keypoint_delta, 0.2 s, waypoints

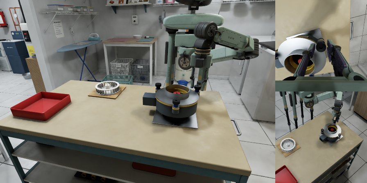R 279 310 724, 0 100 0, 88 0 -48, 37. Base. Camera 456, -1 42 91, 100 3 0

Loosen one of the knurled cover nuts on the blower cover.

R500500500517500490483500509 B500500500
